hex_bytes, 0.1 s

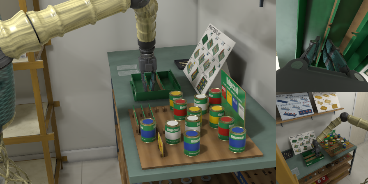R 17 682 1758, 0 100 0, 99 0 11, 20. Base. Camera 1574, -2 37 93, 100 5 0

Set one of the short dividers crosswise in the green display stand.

8067FC777800800800D24800800800
